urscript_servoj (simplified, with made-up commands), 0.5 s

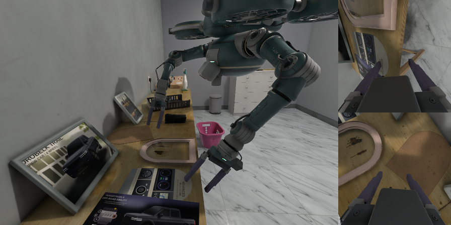R joints 84 16 -127 74 -104 29 -143, 446 -52 62, 35 25 -90, 59 -81 0, 70. L joints 37 69 -92 85 -19 -12 14, 350 363 -3, 62 -8 -78, -78 10 -62, 80. Torso joints 574. Camera 522 784 409, -19 -93 -32, -97 22 -5
right: servoj([1.4621, 0.2753, -2.2105, 1.2880, -1.8148, 0.5089, -2.4966])
right: rq_move(32)
left: servoj([0.6429, 1.2107, -1.6131, 1.4776, -0.3382, -0.2031, 0.2406])
left: rq_move(0)
set_torso([0.574])

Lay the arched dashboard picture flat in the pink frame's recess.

right: servoj([1.2975, 0.1801, -2.1428, 0.8506, -1.6851, 0.5307, -2.4984])
left: servoj([0.6398, 1.2090, -1.6111, 1.4778, -0.3391, -0.2082, 0.2412])
